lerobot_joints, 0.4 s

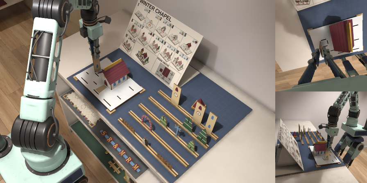R joints -38 43 2 81 -2 56 40, 480 361 964, 0 -1 -100, 0 -100 1, 15. Torso joints 399. Base. Camera -45 -543 1914, 42 48 -77, 75 -66 0
{"j1.pos": -37.6, "j2.pos": 43.1, "j3.pos": 1.9, "j4.pos": 81.3, "j5.pos": -1.8, "j6.pos": 55.9, "j7.pos": 40.2, "grip.pos": 11, "t1.pos": 399.4, "forward.pos": 0.0, "left.pos": 0.0, "turn_left.pos": 0.0}

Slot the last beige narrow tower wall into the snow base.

{"j1.pos": -37.6, "j2.pos": 41.2, "j3.pos": 2.0, "j4.pos": 80.3, "j5.pos": -1.7, "j6.pos": 58.9, "j7.pos": 40.1, "grip.pos": 11, "t1.pos": 399.4, "forward.pos": -0.1, "left.pos": 0.1, "turn_left.pos": 0.0}
